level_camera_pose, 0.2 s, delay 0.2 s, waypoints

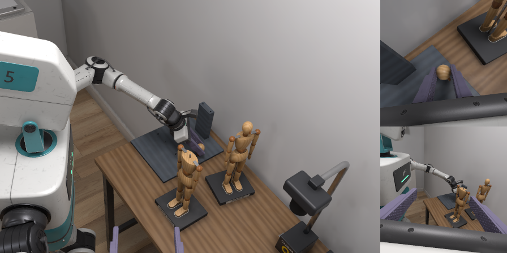R -1 902 498, -7 21 98, 100 3 7, 128. L 184 1294 1100, 60 80 3, 6 0 -100, 33. Base. Camera 1346, 8 73 68, 99 -11 0
R500726374493521598600503507128 L546823525560580503506500400033 B500500500

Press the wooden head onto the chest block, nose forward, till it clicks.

R500726375 L546819525560580503506500400031 B499499500
